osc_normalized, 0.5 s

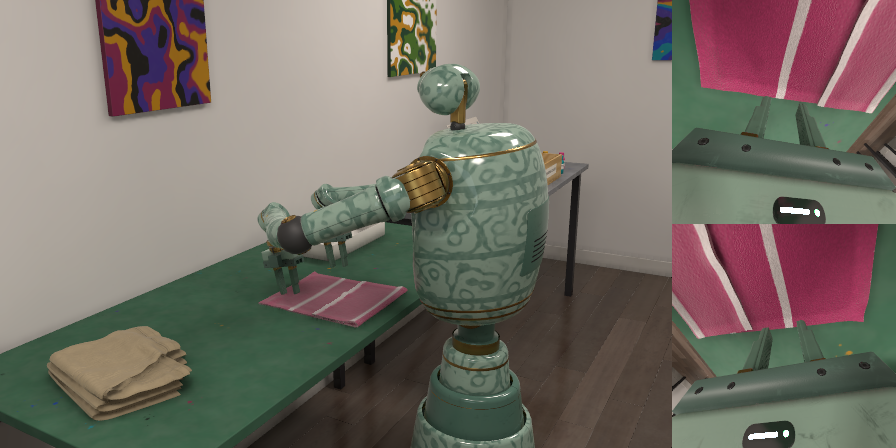R 495 -106 63, -20 1 -98, 98 0 -20, 36. L 499 156 63, -21 1 -98, -98 0 21, 36. Base. Camera -576 1626 764, 51 -82 -27, -85 -52 -3

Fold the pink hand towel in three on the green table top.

[0.382, 0.008, -0.137, -0.003, -0.274, 0.001, 0.29, 0.371, -0.003, -0.139, -0.001, -0.271, 0.003, 0.29, 0.000, 0.000, 0.000]
